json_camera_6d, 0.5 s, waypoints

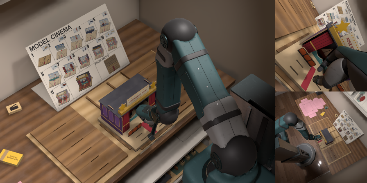R 40 121 1674, 16 48 86, -71 -55 43, 5, tips 15 32 124, 15 62 126, 6 43 74. Base. Camera 1380, 0 -69 -73
{"arm": {"position": [0.040, 0.121, 1.674], "rotation": [-0.682, 0.685, -0.256, -0.714, -0.549, 0.434], "gripper": 0.005, "thumb": [0.015, 0.032, 0.124], "index": [0.015, 0.062, 0.126], "middle": [0.006, 0.043, 0.074]}, "base": [0.000, 0.000, 0.000]}

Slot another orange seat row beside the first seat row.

{"arm": {"position": [0.041, 0.120, 1.675], "rotation": [-0.683, 0.684, -0.256, -0.713, -0.550, 0.435], "gripper": 0.006, "thumb": [0.014, 0.033, 0.124], "index": [0.015, 0.062, 0.126], "middle": [0.006, 0.043, 0.075]}, "base": [-0.089, 0.000, 0.000]}
